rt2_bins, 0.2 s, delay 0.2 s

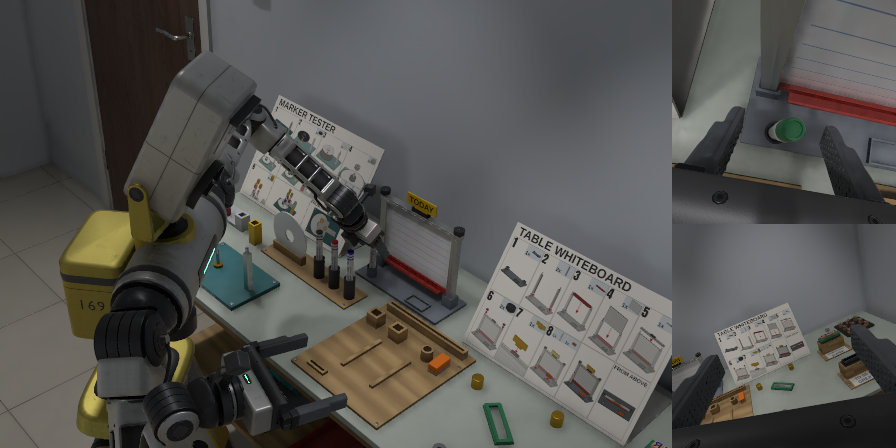R 345 -298 480, 81 58 -7, 57 -82 -9, 110. L 356 571 90, 34 41 -85, 76 -64 0, 66. Base. Camera 468 -1180 1310, -10 83 -55, 99 13 2

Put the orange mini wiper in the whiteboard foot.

0 128 128 128 128 128 128 0 137 97 137 126 130 107 101 128 128 128
